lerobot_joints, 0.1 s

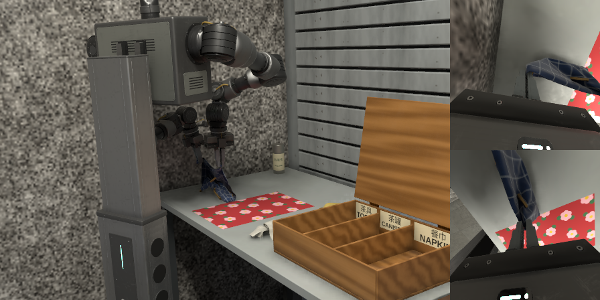R joints 74 -1 -112 100 -69 -22 135, 378 -5 153, 4 4 -100, 82 -58 1, 7. L joints 2 -10 1 109 -24 -99 -4, 455 161 136, 22 -10 -97, -43 -90 0, 2. Torso joints 943. Base. Camera -1256 -1229 639, 79 58 -21, 58 -81 -6
{"right_j1.pos": 74.4, "right_j2.pos": -0.7, "right_j3.pos": -112.1, "right_j4.pos": 100.1, "right_j5.pos": -69.2, "right_j6.pos": -21.9, "right_j7.pos": 135.2, "right_grip.pos": 6, "left_j1.pos": 2.1, "left_j2.pos": -9.7, "left_j3.pos": 0.9, "left_j4.pos": 108.5, "left_j5.pos": -24.0, "left_j6.pos": -98.9, "left_j7.pos": -3.5, "left_grip.pos": 2, "t1.pos": 943.3, "forward.pos": 0.0, "left.pos": 0.0, "turn_left.pos": 0.0}

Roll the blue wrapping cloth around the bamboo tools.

{"right_j1.pos": 75.2, "right_j2.pos": -0.7, "right_j3.pos": -112.0, "right_j4.pos": 100.3, "right_j5.pos": -69.4, "right_j6.pos": -21.0, "right_j7.pos": 135.5, "right_grip.pos": 7, "left_j1.pos": 2.1, "left_j2.pos": -10.0, "left_j3.pos": 1.5, "left_j4.pos": 109.3, "left_j5.pos": -24.0, "left_j6.pos": -98.5, "left_j7.pos": -4.2, "left_grip.pos": 0, "t1.pos": 943.7, "forward.pos": -0.1, "left.pos": 0.0, "turn_left.pos": 0.0}
